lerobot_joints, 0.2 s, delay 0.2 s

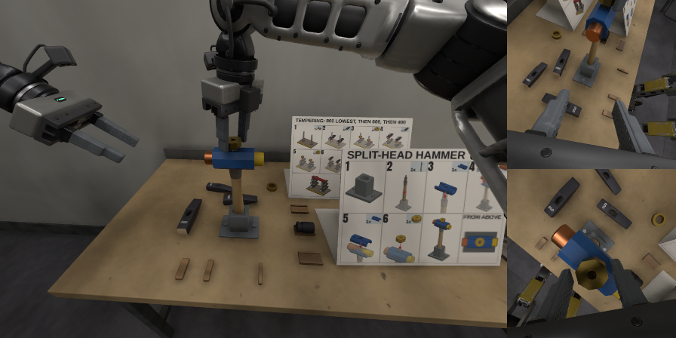R joints 119 21 -95 85 -67 91 24, 460 -45 302, 10 9 -99, 65 -76 0, 48. L joints 75 44 -41 85 113 -100 133, 473 171 302, -5 -71 -70, -100 6 0, 55. Torso joints 330. Base. Head -12 35. Camera 126 -18 460, 80 -17 -57, -21 -98 0
{"right_j1.pos": 119.0, "right_j2.pos": 21.3, "right_j3.pos": -95.0, "right_j4.pos": 84.9, "right_j5.pos": -66.6, "right_j6.pos": 90.9, "right_j7.pos": 23.9, "right_grip.pos": 43, "left_j1.pos": 75.5, "left_j2.pos": 44.0, "left_j3.pos": -40.9, "left_j4.pos": 84.5, "left_j5.pos": 112.8, "left_j6.pos": -99.6, "left_j7.pos": 133.4, "left_grip.pos": 50, "t1.pos": 330.3, "forward.pos": 0.0, "left.pos": 0.0, "turn_left.pos": 0.0, "pan.pos": -12.0, "tilt.pos": 35.1}

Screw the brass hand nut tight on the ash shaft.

{"right_j1.pos": 118.4, "right_j2.pos": 16.4, "right_j3.pos": -96.1, "right_j4.pos": 77.4, "right_j5.pos": -63.7, "right_j6.pos": 97.6, "right_j7.pos": 21.2, "right_grip.pos": 43, "left_j1.pos": 75.4, "left_j2.pos": 44.0, "left_j3.pos": -40.9, "left_j4.pos": 84.5, "left_j5.pos": 112.8, "left_j6.pos": -99.6, "left_j7.pos": 133.4, "left_grip.pos": 50, "t1.pos": 330.2, "forward.pos": 0.0, "left.pos": 0.0, "turn_left.pos": 0.0, "pan.pos": -11.9, "tilt.pos": 35.1}
